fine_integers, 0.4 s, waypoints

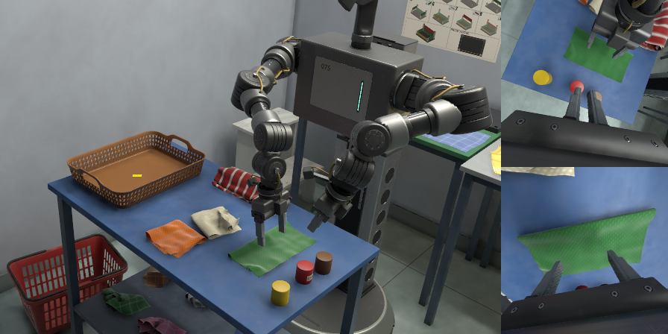R 554 117 53, -1 15 -99, -100 -4 1, 82. L 581 268 174, 0 -40 -92, -98 -16 7, 14. Base. Camera 1591 918 947, -67 -58 -47, -68 73 7
55442,11663,5262,-21838,21043,1751,8242,58060,26843,17422,21498,-18014,3784,1390,0,0,0

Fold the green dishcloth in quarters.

55691,12078,2364,-21469,21521,1592,8243,57154,28449,18114,20101,-19433,4355,1390,3,-3,-1
